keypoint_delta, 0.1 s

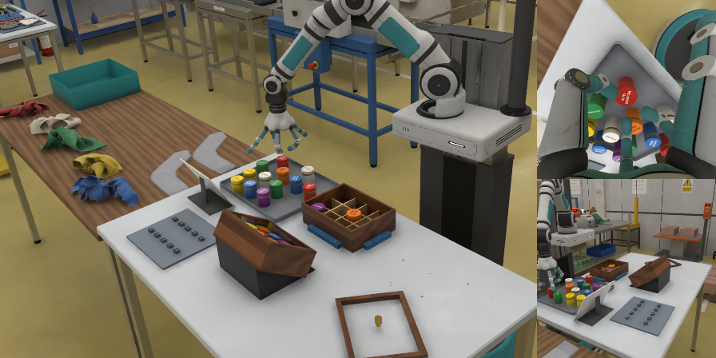R -48 957 1982, 0 100 0, 42 0 -91, 46, tips 0 -31 133, 113 -36 129, 18 25 133, -18 25 133, -111 -36 131. Base. Camera 1044, -5 48 88, 99 10 0

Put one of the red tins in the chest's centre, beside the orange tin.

R500500498499500504503500496t500500500i501500499m499499500r500499500l498499498 B500500500
